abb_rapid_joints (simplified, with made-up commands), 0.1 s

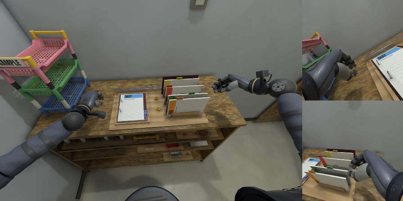R joints 1 54 16 103 85 -59 20, 527 -387 197, 20 65 -73, 98 -16 13, 10, tips 15 34 124, 21 59 125, 4 59 126, -13 59 122, -27 61 110. L joints 31 50 -52 110 -7 -42 74, 609 202 107, 55 -15 -82, -83 5 -56, 8, tips 15 -35 124, 21 -58 126, 4 -58 125, -12 -59 122, -28 -61 109. Torso joints 703. Base. Head -8 48. Camera 128 -10 612, 66 -9 -75, -13 -99 0
T_ROB_R: MoveAbsJ [0.7,54.1,16.4,102.5,84.9,-58.6,19.6], v10, fine, tool0;
T_ROB_R: g_MoveTo 9.7;
T_ROB_R: Set_thumb [15.0,34.3,124.3];
T_ROB_R: Set_index [20.8,59.0,125.4];
T_ROB_R: Set_middle [4.3,59.0,125.6];
T_ROB_R: Set_ring [-12.7,59.2,122.0];
T_ROB_R: Set_little [-27.1,61.0,109.6];
T_ROB_L: MoveAbsJ [30.9,50.1,-51.7,110.2,-7.3,-42.2,73.8], v10, fine, tool0;
T_ROB_L: g_MoveTo 8.1;
T_ROB_L: Set_thumb [14.9,-35.0,124.3];
T_ROB_L: Set_index [20.7,-58.0,125.8];
T_ROB_L: Set_middle [4.1,-58.2,124.8];
T_ROB_L: Set_ring [-12.5,-59.4,121.8];
T_ROB_L: Set_little [-27.8,-60.8,109.4];
Set_torso [702.9];
Set_base [0.0,0.0,0.0];
Set_head [-7.6,48.4];

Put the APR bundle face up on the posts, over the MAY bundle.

T_ROB_R: MoveAbsJ [0.9,53.5,15.6,102.8,84.0,-58.0,20.0], v40, fine, tool0;
T_ROB_R: g_MoveTo 9.8;
T_ROB_R: Set_thumb [14.9,34.2,124.6];
T_ROB_R: Set_index [20.8,59.2,125.5];
T_ROB_R: Set_middle [4.3,58.9,125.7];
T_ROB_R: Set_ring [-12.7,58.9,121.9];
T_ROB_R: Set_little [-27.0,61.1,109.6];
T_ROB_L: Set_thumb [14.8,-35.4,124.2];
T_ROB_L: Set_index [21.0,-57.1,125.0];
T_ROB_L: Set_middle [4.1,-58.1,125.2];
T_ROB_L: Set_ring [-12.5,-60.0,121.7];
T_ROB_L: Set_little [-27.7,-60.7,109.4];
Set_base [-0.1,0.0,0.0];
Set_head [-7.6,48.3];
